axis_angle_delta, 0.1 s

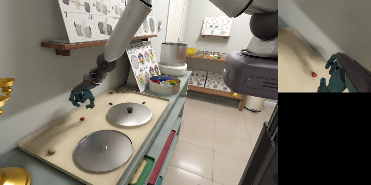R 659 179 58, 0 0 -100, 98 20 0, 16, tips 17 25 106, 17 69 108, 7 43 74, -10 40 66, -21 39 60. Base. Camera 199 620 400, 38 -84 -40, -90 -43 4

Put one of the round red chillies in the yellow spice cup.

position: 0.0 0.0 -0.2; gripper: 1.6; thumb: 0.0 0.0 0.0; index: 0.0 0.1 0.0; middle: 0.0 0.0 0.0; ring: 0.0 0.0 0.1; little: 0.0 0.1 0.0
base: 0.0 0.0 0.0
